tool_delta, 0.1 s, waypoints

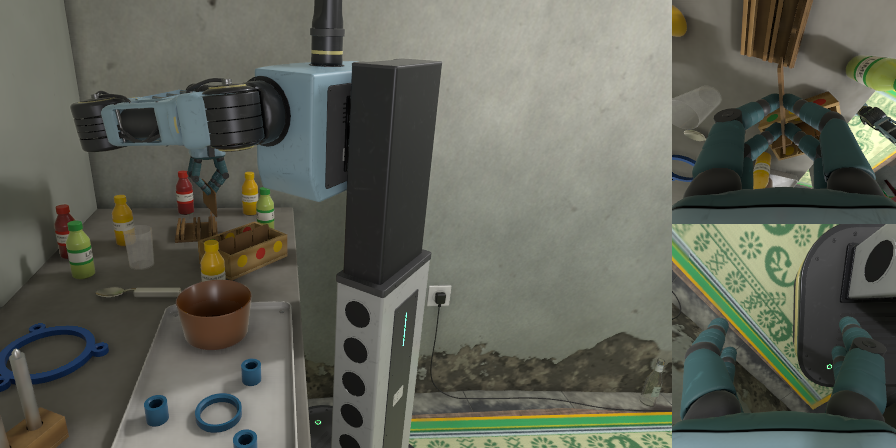R 180 928 1172, 20 97 -14, -56 0 -83, 112, tips 19 -66 131, 19 66 131, -19 66 131, -19 -66 131. L -309 397 1191, -1 100 2, 88 0 47, 0, tips 19 4 130, 19 -9 130, -19 -7 130, -19 6 130. Base. Camera 1359, 1 38 93, 100 -3 0

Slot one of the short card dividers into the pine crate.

R500500500t500500500i500500500m500500500r500500500 L458507496500498484500t500489494i500517491m500516492r500484492 B500500500
